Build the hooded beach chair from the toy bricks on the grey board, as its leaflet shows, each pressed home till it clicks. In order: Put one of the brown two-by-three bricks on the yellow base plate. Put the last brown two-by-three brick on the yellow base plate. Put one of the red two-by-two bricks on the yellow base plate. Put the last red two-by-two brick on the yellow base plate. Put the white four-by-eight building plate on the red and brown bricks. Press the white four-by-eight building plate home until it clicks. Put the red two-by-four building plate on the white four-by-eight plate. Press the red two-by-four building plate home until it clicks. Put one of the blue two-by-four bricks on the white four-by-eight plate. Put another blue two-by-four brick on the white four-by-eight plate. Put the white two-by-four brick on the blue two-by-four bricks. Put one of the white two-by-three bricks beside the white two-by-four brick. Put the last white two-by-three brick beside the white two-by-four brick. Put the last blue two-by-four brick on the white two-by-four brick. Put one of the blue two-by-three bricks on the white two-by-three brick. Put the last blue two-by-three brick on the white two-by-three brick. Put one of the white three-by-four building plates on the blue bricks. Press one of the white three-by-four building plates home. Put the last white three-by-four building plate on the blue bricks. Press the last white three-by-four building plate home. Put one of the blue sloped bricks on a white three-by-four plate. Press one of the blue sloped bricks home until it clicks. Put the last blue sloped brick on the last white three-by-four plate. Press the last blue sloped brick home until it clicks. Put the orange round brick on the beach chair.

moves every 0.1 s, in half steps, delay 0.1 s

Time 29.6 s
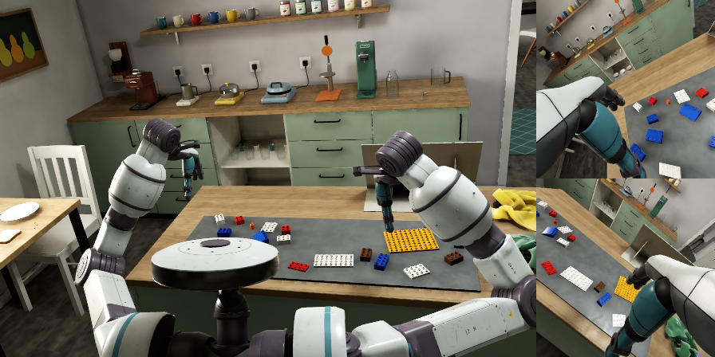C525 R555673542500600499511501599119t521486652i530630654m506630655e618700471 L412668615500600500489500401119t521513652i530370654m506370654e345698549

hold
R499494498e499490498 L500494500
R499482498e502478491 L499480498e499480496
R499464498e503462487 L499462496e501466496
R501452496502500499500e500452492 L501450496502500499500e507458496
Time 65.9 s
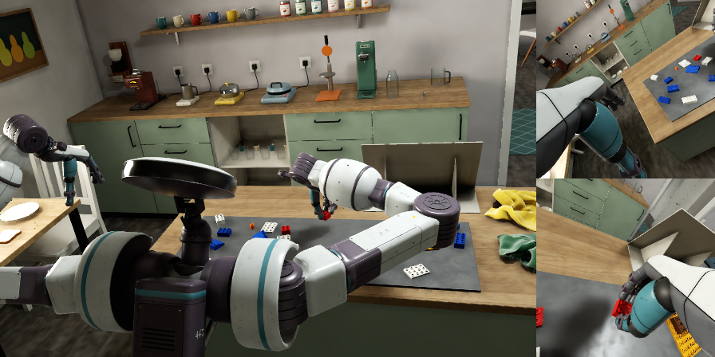C525 R521717628499600501568500574027t522534653i534581655m509582654e583672526 L339643577500600500472500404119t521514652i530370654m506370654e260659497

R611502448497544499500
R611502450499544498500e526492446
R611502450499542498500
R611500448497542499500
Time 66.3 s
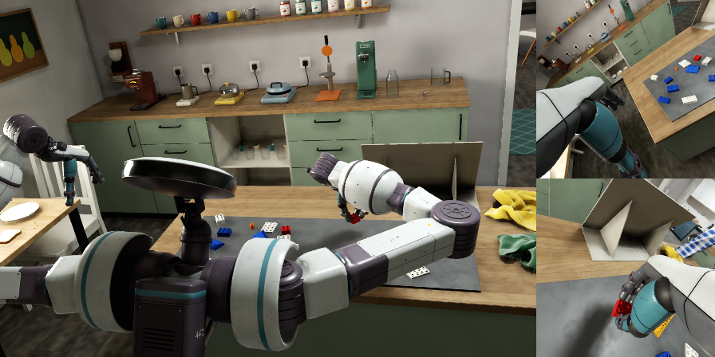C525 R545716617499600501588500548027t522534653i534581655m509582654e590672513 L339643577500600500472500404119t521514652i530370654m506370654e260659497

R611500448497540499500
R611500450497538499500
R611504448497536499500
R609506449499532498500
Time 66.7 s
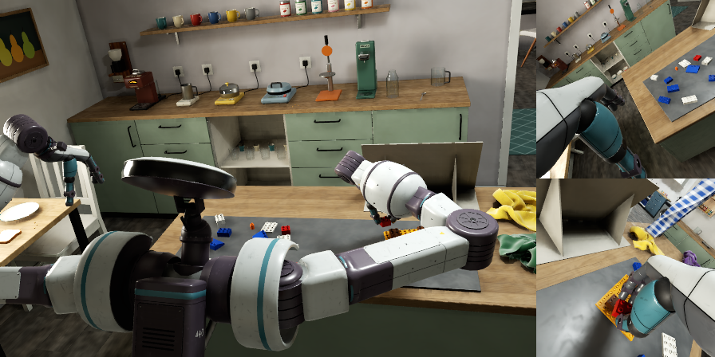C525 R573716605499600500599501517027t522534653i534581655m509582654e596672496 L339643577500600500472500404119t521514652i530370654m506370654e260659497

R600512453499528498500
R587522460499524498500e509498459
R564536472499520498500
R542542481499514498500
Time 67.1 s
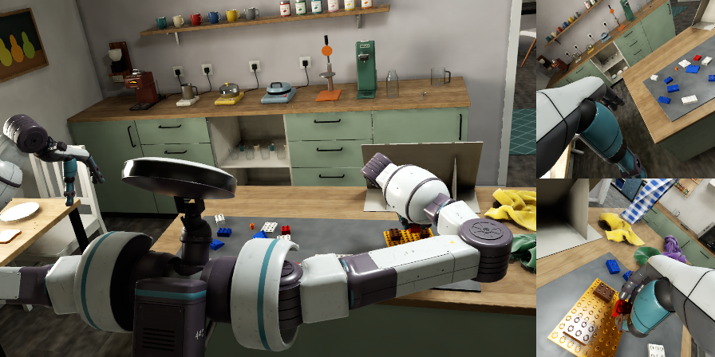C525 R591721596500600500600500498027t522534653i534581655m509582654e599672486 L339643576500600500472500404119t521514652i530370654m506370654e260659497

R520540492500508500500
R507532497500504500500
R500516500
hold
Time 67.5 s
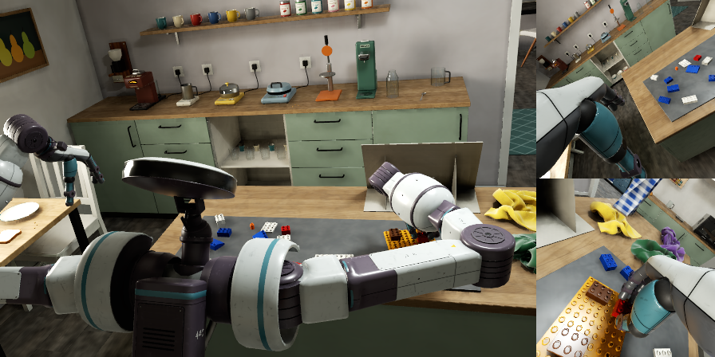C525 R594728595500600500600500494027t522534653i534581655m509582654e599674485 L339643577500600500472500404119t521514652i530370654m506370654e260659497

hold
R500500500
hold
R500504500499502498500
R500508500498502496500
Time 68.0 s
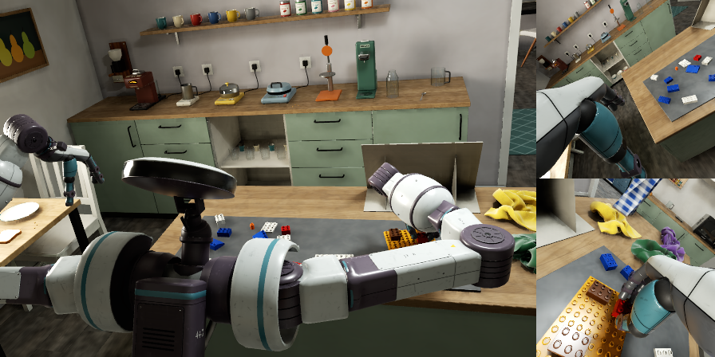C525 R594728595500600500600500494027t522534653i534581655m509582654e599674486 L339643576500600500472500404119t521514652i530370654m506370654e260659498

R500510500498502496500
R500510500
R500508500
R502508499
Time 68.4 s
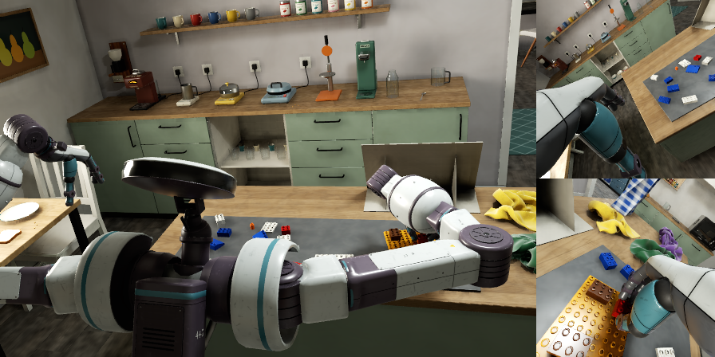C525 R594730595502600499600498493027t522534653i534581655m509582654e598675486 L339643577500600500472500404119t521514652i530370654m506370654e260659498

R500510500
R500510500
hold
hold
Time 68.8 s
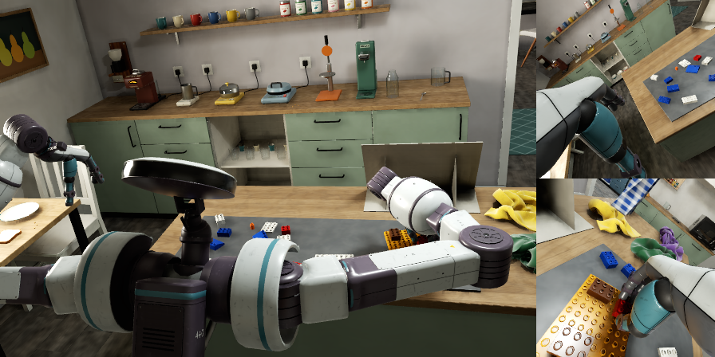C525 R594731595502600499600498493027t522534653i534581655m509582654e598675486 L339643576500600500472500404119t521514652i530370654m506370654e260659498

hold
R500510500t502522494i498488497m500489496
R500516500t503531490i498483495m500485494
R500520500
R500522500t503531489m499485494
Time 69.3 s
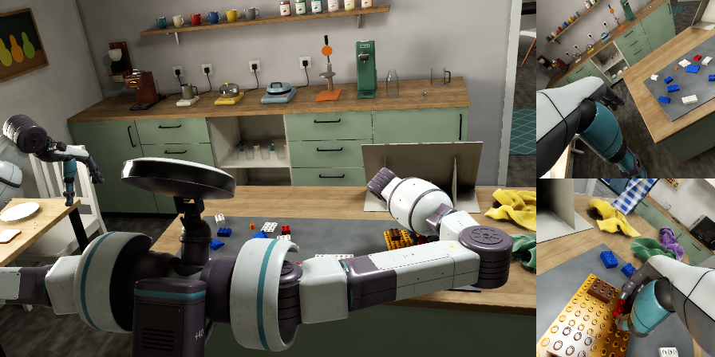C525 R594732595502600500600498492025t522535653i534580654m510581654e598676486 L339643576500600500472500404119t521514652i530370654m506370654e260659497

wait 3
R500512500
R500508500
R501504502
R500502500t503523493i498487496m499488496
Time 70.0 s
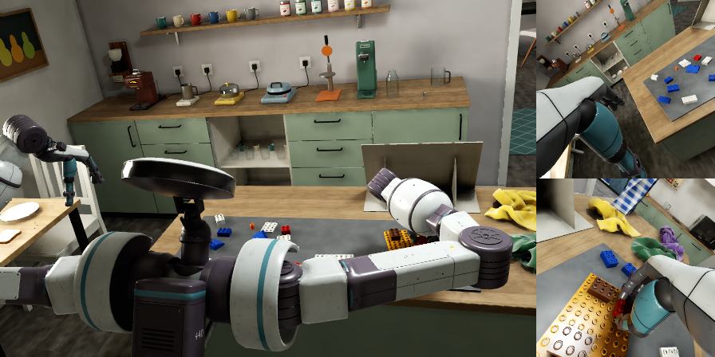C525 R594732595502600500600498492025t522535653i534581654m509581654e598676486 L339643576500600500472500404119t521514652i530370654m506370654e260659497

R500502500t501508498i499496499m500496499
Rt500499500i500501500m500500499
Rm500501500
Ri500501500
Rt500500499m500501500
Rt500498500i500503500m500503500
Rt500496500i500504500m500504500
